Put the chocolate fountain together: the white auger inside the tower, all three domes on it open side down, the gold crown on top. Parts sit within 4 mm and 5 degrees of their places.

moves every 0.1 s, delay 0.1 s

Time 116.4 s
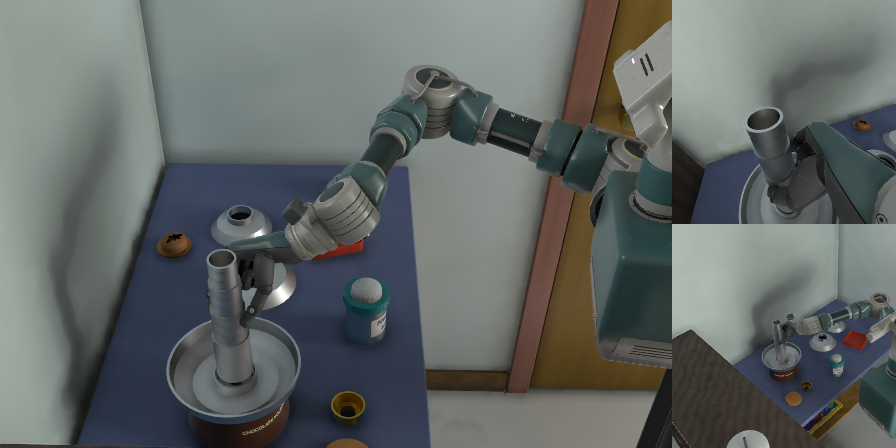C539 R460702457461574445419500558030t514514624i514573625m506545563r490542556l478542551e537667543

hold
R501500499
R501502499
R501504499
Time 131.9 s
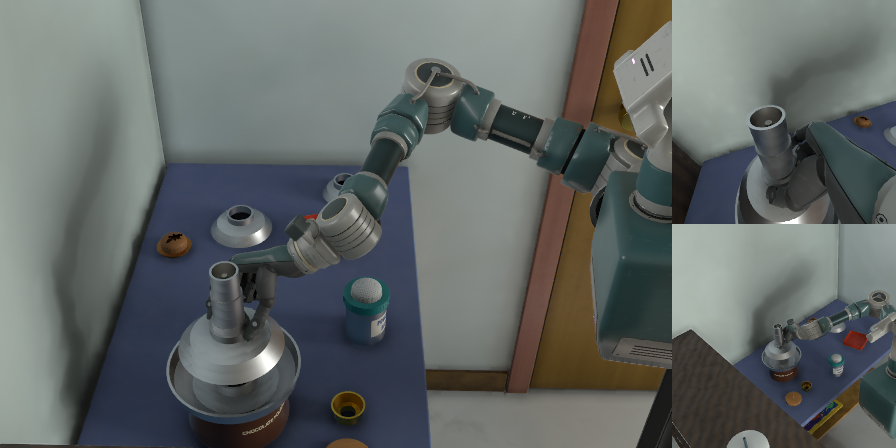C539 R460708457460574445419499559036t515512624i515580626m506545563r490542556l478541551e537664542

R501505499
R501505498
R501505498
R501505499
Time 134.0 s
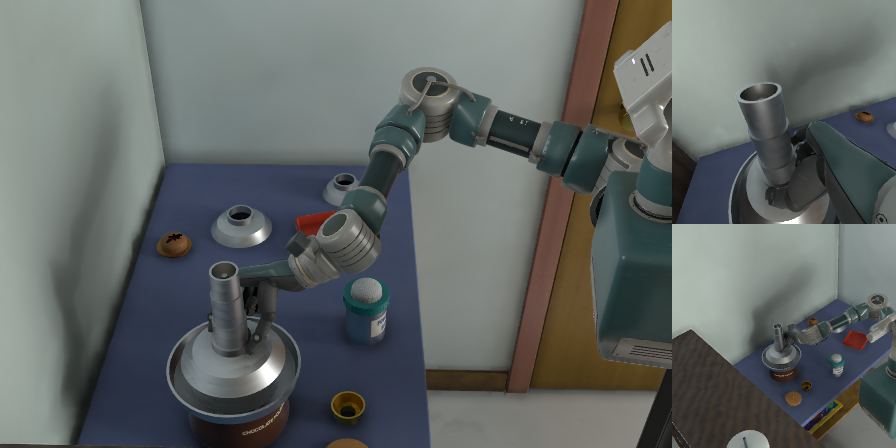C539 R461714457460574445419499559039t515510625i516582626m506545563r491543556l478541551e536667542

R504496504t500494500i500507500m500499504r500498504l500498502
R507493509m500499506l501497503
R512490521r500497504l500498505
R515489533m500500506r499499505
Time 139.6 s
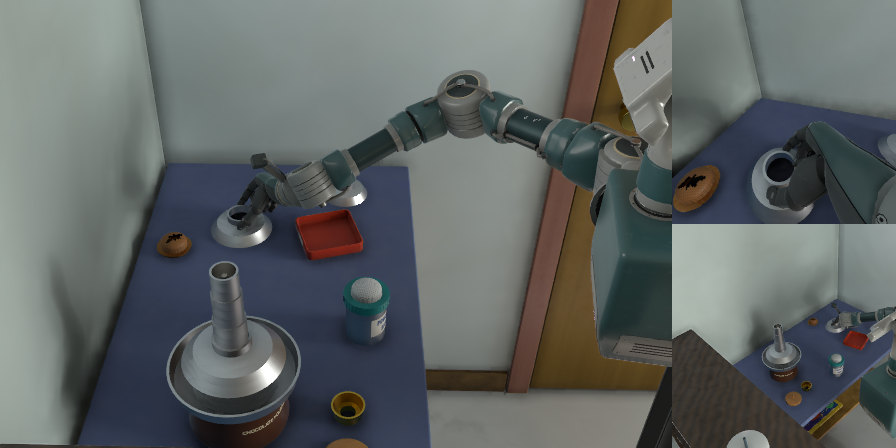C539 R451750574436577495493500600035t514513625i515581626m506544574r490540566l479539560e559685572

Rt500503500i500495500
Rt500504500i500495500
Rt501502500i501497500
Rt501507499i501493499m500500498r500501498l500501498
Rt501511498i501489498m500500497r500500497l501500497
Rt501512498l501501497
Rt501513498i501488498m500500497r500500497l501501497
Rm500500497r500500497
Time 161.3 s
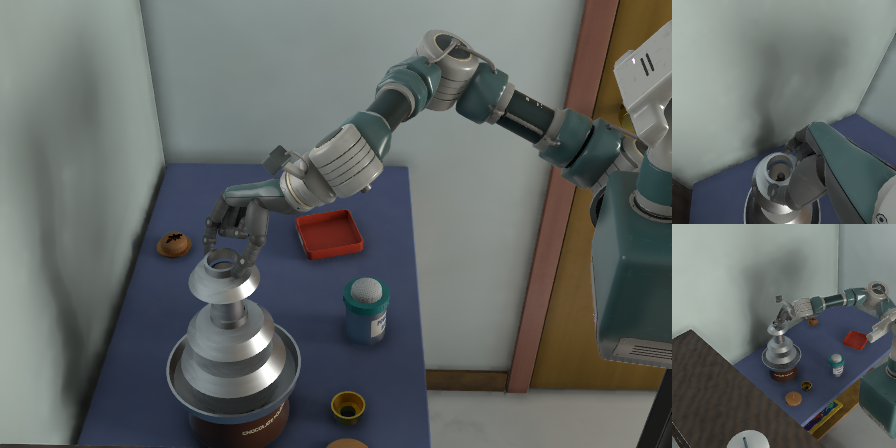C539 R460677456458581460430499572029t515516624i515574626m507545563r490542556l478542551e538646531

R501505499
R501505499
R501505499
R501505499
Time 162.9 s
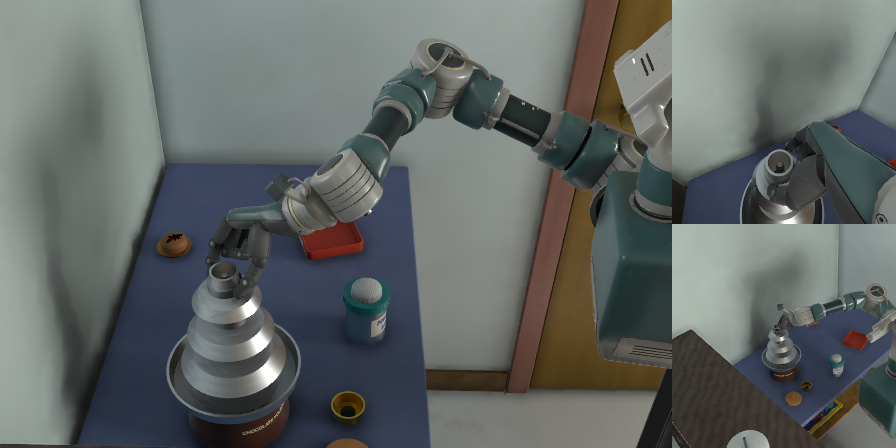C539 R460687457457581460430499572029t515515624i515574626m507545563r490543556l478542551e537650532

R501505499
hold
R501501498
hold
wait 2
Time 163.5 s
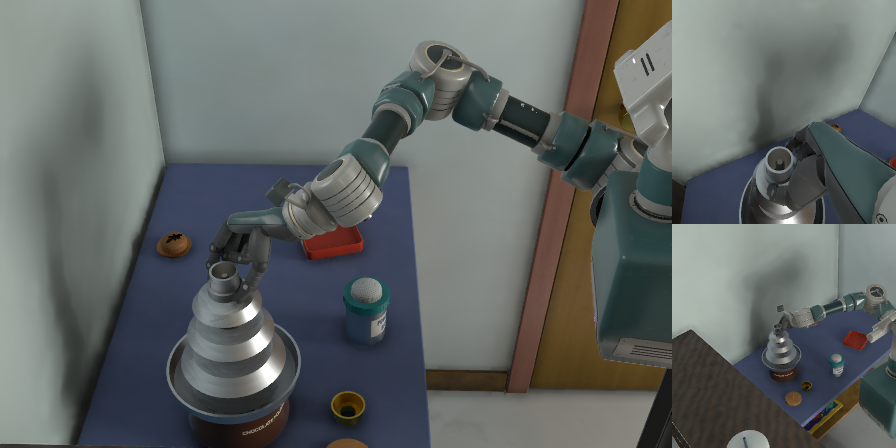C539 R460688457457581460430499572029t515515624i515574625m507545563r490543556l478542551e537651532

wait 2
R501500499t500509499i501490498
Rt500503500i500497500
R502499500t500499500i500501500
Rt500499500i500502500
R501498499t500498500i500502500
R502497500t500498500i500502500
R506495503t500495500i500507500m500500502r500499501l500499501
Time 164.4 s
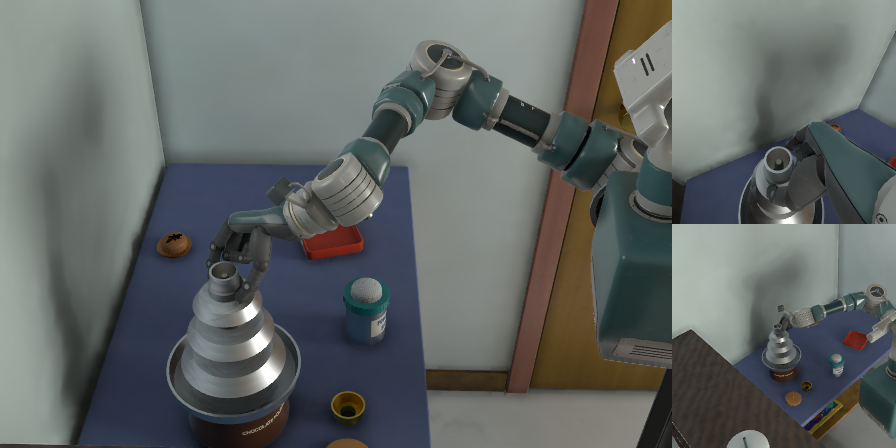C539 R460688457457581460430499572033t515513624i515576626m507545563r490543556l478542551e537651532

R512493508t500491500i500511500m500499506r500500503l500500503
R524494514t500494500r500499504l500499504
R535499518t500497500m500500506r500499503l501498506
R540513515m500500506r500497504e512499525
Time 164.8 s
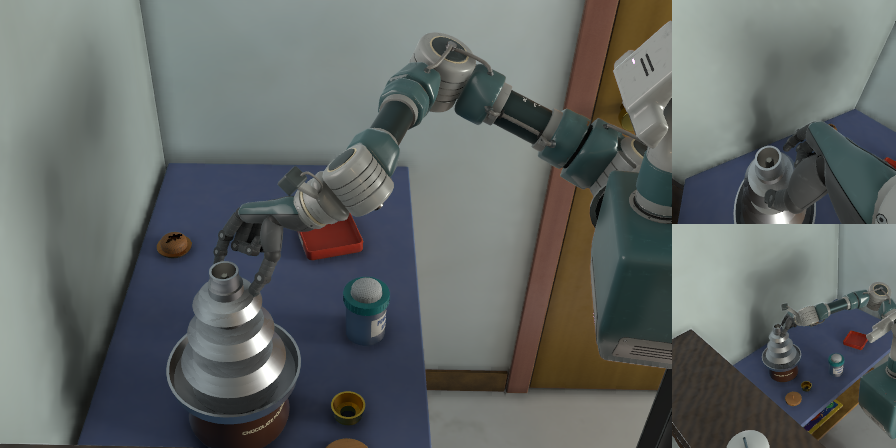C539 R468686462457581460430499572045t515506624i515587626m507544568r490542559l478541554e541649540

R541528508r500498504l500499502e507505518
R540538501500500499500l500500502e502510512
R538542499r500500502
R536543497m500500501r500500502
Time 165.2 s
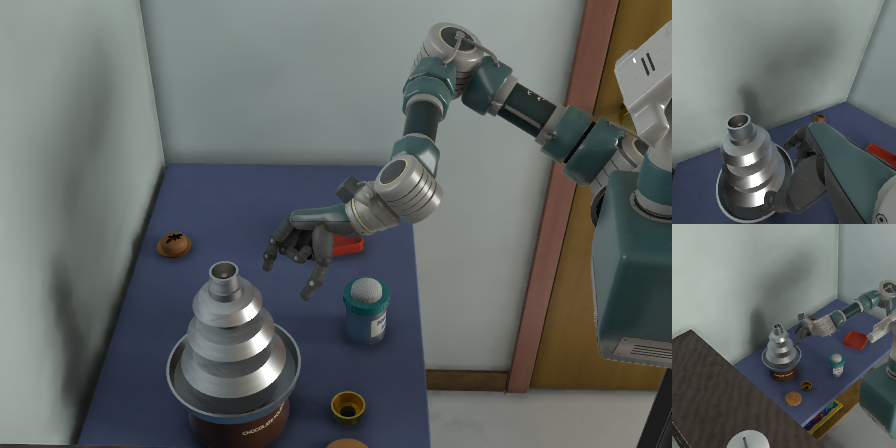C539 R485699465457581459430499572045t515506624i515587626m507544574r490540564l478540558e542652546

R535543496r500500502
R533545495l501499501
R531546494500500499500
R528546493
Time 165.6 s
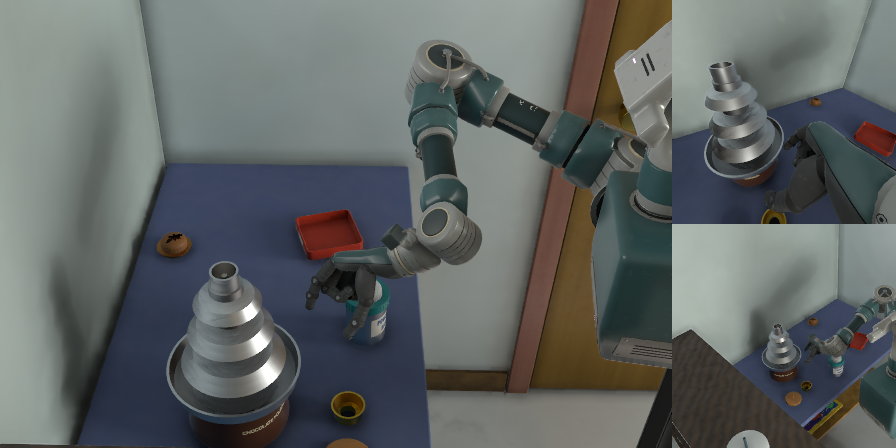C539 R499718464457581460431499572045t515506624i515587626m507544574r490540566l479539559e538661544

R525544493
R519541492
R512536491
R504527491
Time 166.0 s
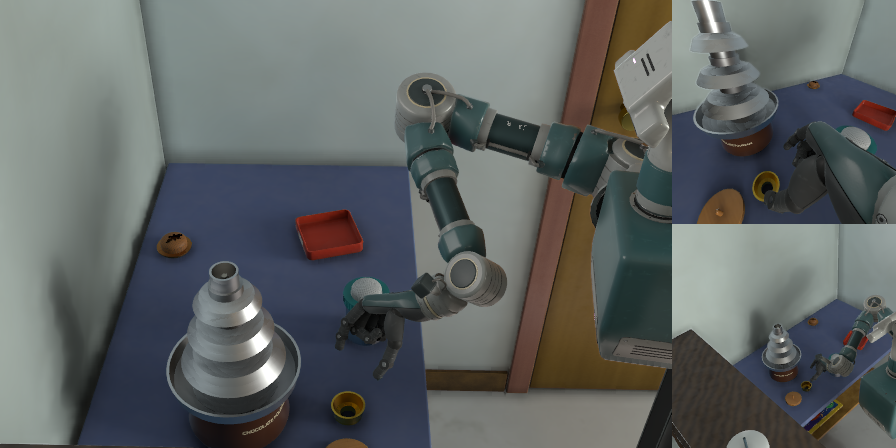C539 R509736461458581459431500572045t515506624i515587626m507544574r490540566l479539560e533673537

R500517493
R499508496
hold
hold
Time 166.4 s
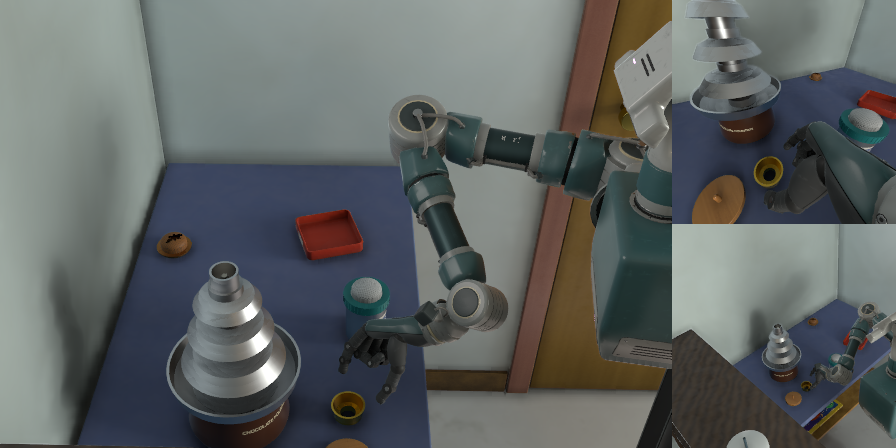C539 R509743459458581460431500572045t515506624i515587626m507544574r490540566l479539560e532677535

hold
hold
R497506497
R494512495
R493515494499500500500
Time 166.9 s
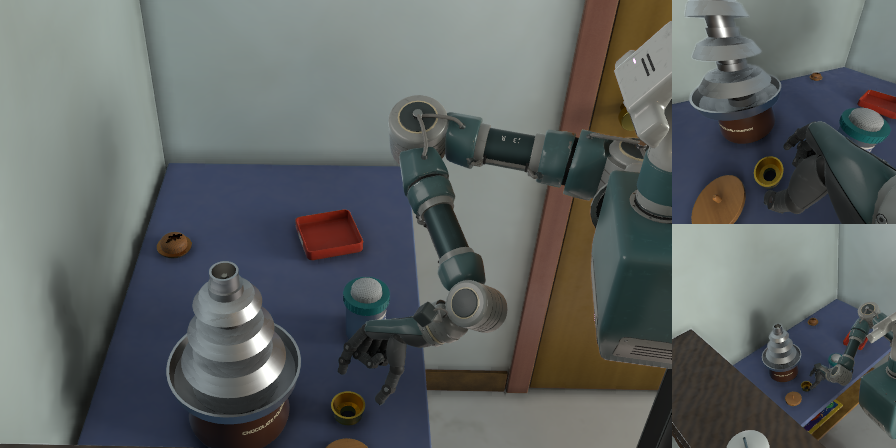C539 R508745459458581460431500572045t515506624i515587626m507544574r490540566l479539560e532678534

R494514495
R495512495
R496510495
R497508495
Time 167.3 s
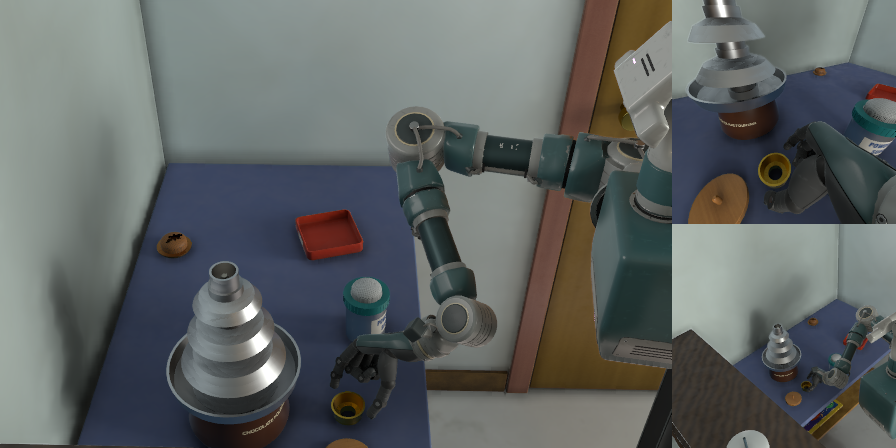C539 R505750457458581459431500572045t515506624i515587626m507544574r490540566l479539560e532681532

R497507495
R498504496
hold
hold
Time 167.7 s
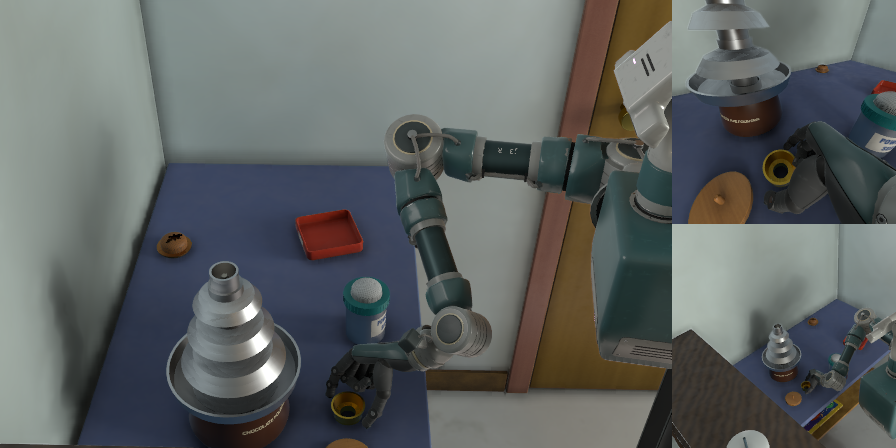C539 R504753455458581459431500572045t515506624i515587626m507544574r490540566l479539560e531683531

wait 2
Rt499505500i500497500
hold
Rt500505500i500497500
Rt500504500i500497500
Rt500504500i500496500
hold
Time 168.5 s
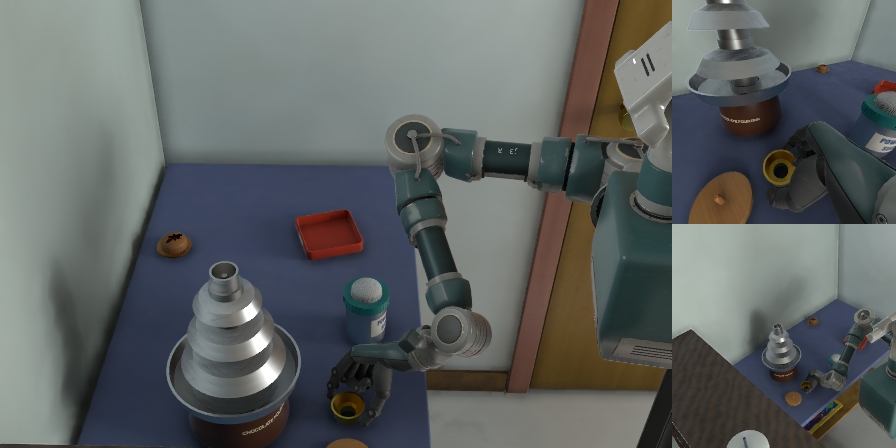C539 R503753456458581459431500572034t515514624i515582626m507544574r490540566l479539560e531683531

Rt500503500i500496500
Rt500503500i500495500
Rt500503500i500495500
Rt500499500i500498500
Rt501504500i501496500m500500499l500500499
Rt501508499i501492499m500500497r500501498l500500498
Rt501513498i501489498r500500497l501500497
Rm500500497
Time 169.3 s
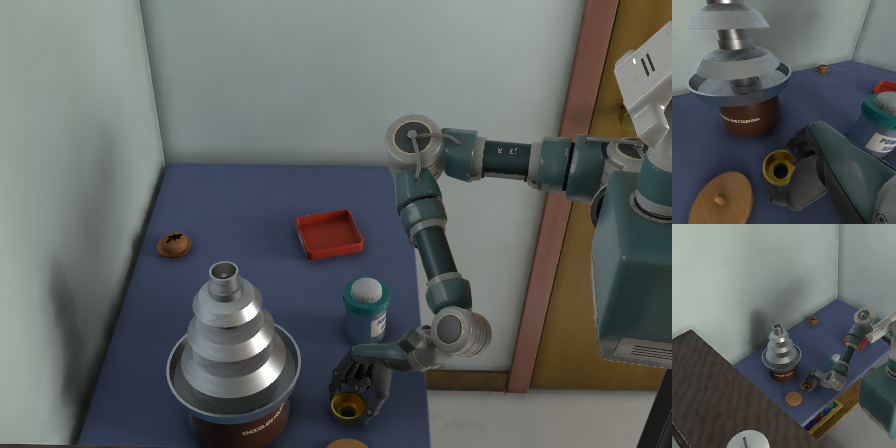C539 R503753456458581459431500572030t515516624i515577626m507544573r490540565l479539558e531683531

Rt501513498i501488498m500500497r500500497l501501497
Rm500500497r500500497
Rm500500497l500500498
Rm500500497r500500497l500500498
hold
R501496499m500500497r500501497l500501498
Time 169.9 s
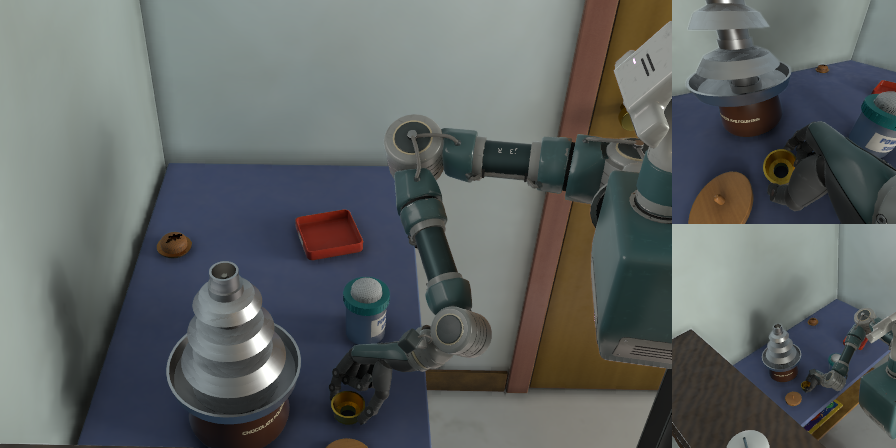C539 R503753455458581459431500572029t515517624i515577625m507544567r490540560l479539554e531683531

R500488499
R498476499m500500497l500501498
R496463499m500501498r499501498
R494455499
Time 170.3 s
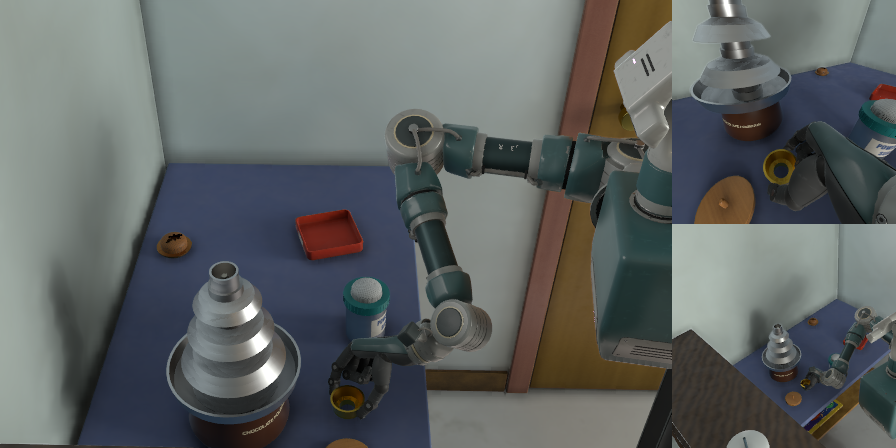C539 R503746455458581459431501572029t515517624i515577625m507544564r490541558l479541552e532677532

R491451499e505465508
R489449499t500512498r500502499l500501499
R487448499
R487448499
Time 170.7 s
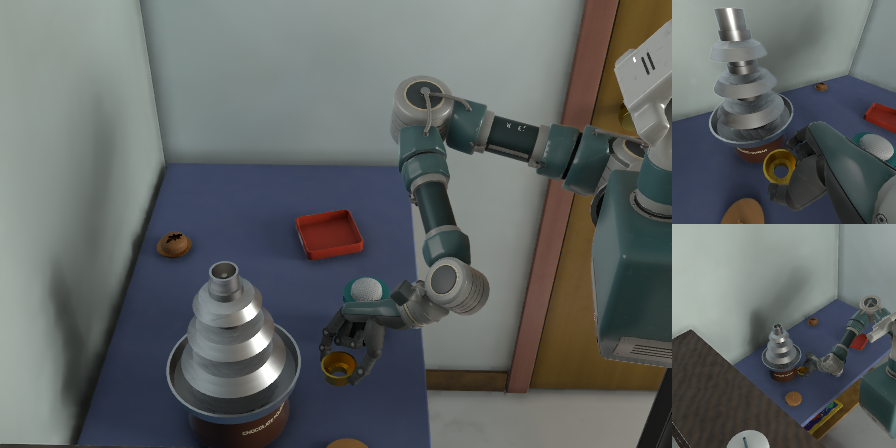C539 R499724456458581459431500572029t515517624i515577625m507545563r490542556l478541551e534663536

R487448499
R486449499
R485449499
R485449499
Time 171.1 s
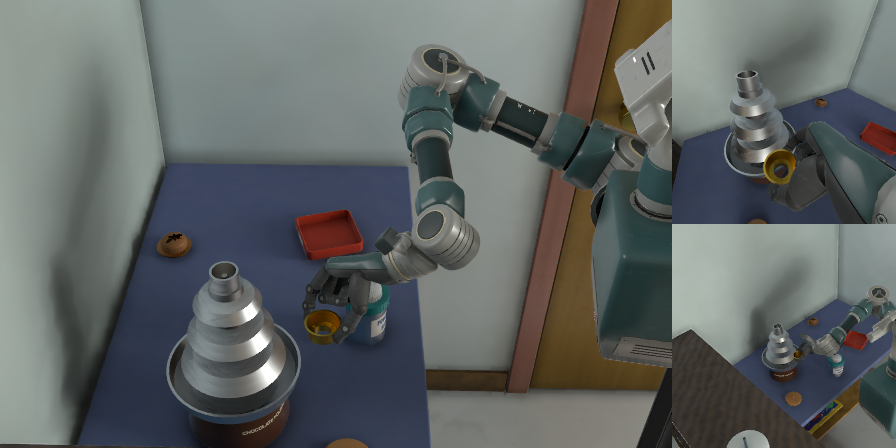C539 R492702456458581459431501572029t515517624i515577625m507545563r490543556l478542551e538651538

R484450499
R482451499
R479452499
R474456499
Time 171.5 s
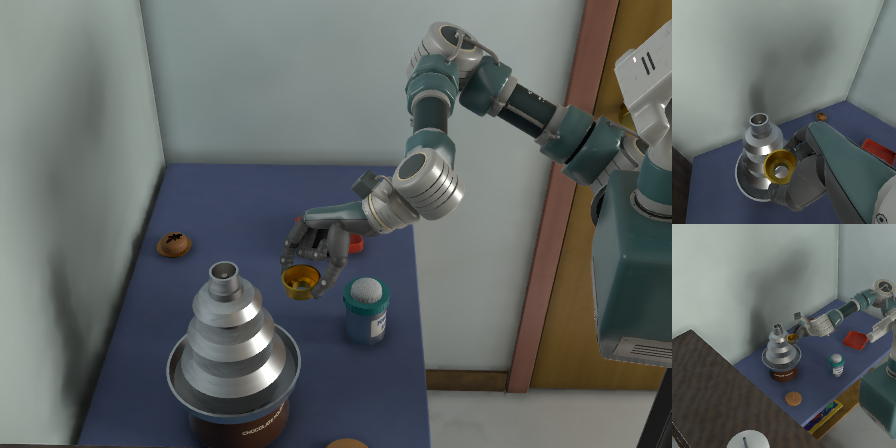C539 R484680456458581459431501572029t515517624i515577625m507545563r490543556l478542551e542643537

R467461499
R462475500
R460493500
R465508500501500501500
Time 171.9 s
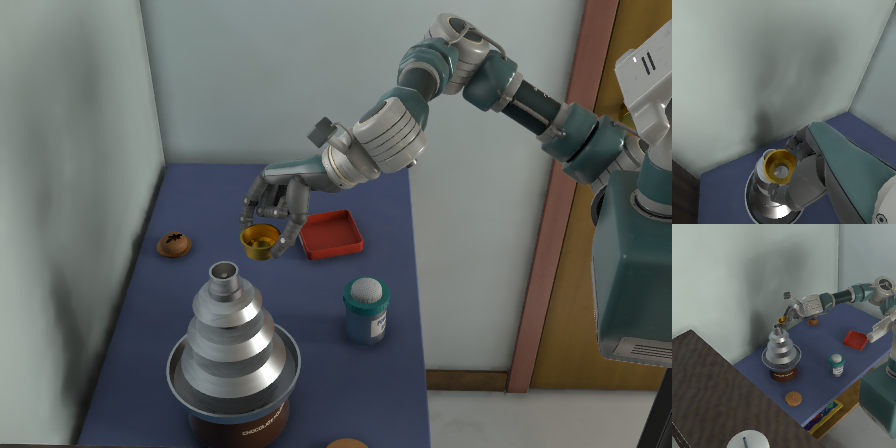C539 R472667456459581458430501572029t515517624i515577625m507545563r490543556l478542551e541641533

R476514499
R488515499500500501500
R497513499
R501508499
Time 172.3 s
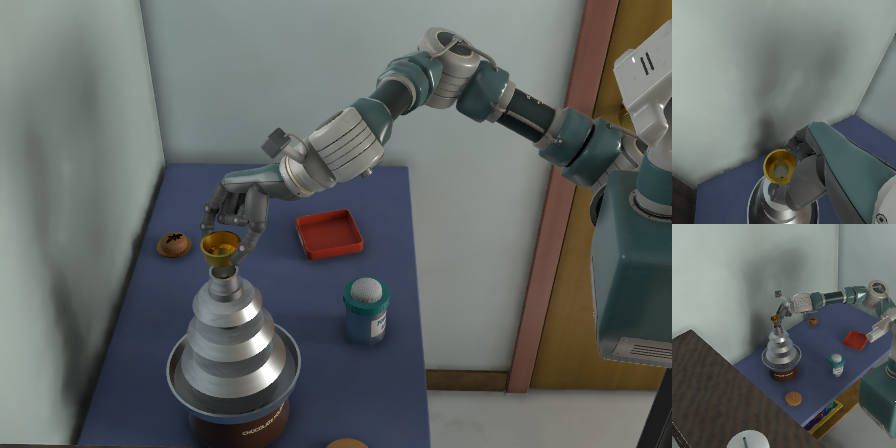C539 R460672456458581459430500572029t515517624i515577625m507545563r490543556l478542551e538645530

hold
R501501499
hold
hold
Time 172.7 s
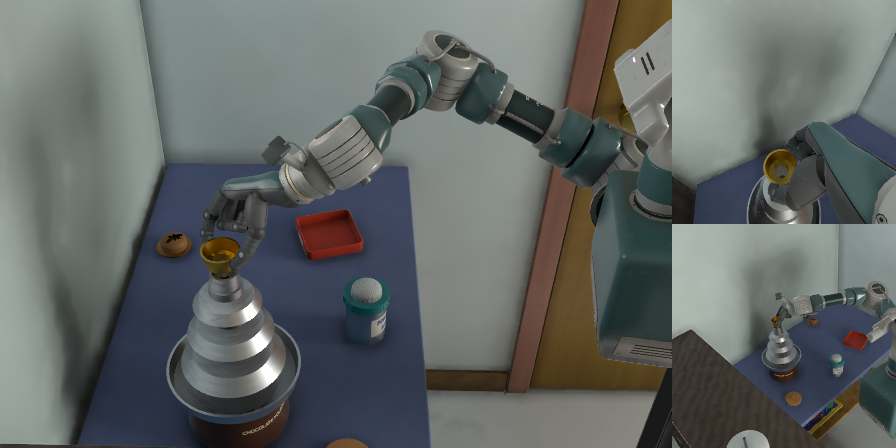C539 R460674456458581459430500572029t515517624i515577625m507545563r490543556l478542551e538646530

hold
R502500499
R502502499
R502504499500500499500
R502505499
